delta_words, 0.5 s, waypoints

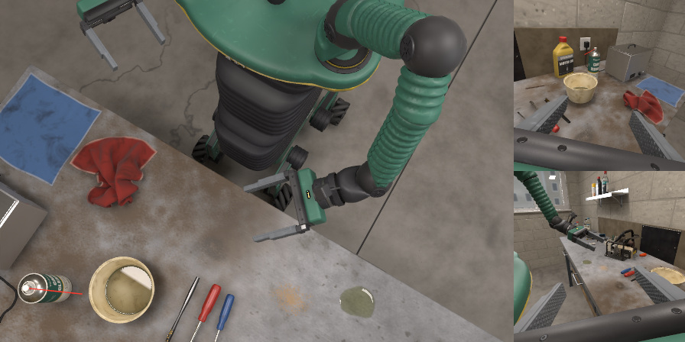R -262 1026 509, 57 21 -79, -77 -19 -60, 110. L -7 1094 166, -90 38 -21, -19 9 98, 99. Camera 2240, 0 97 23, 100 0 0

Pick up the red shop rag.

R right 0 tipaway 0 L left 113 down 32 away 39 tipaway 2 tipright 7 close 5
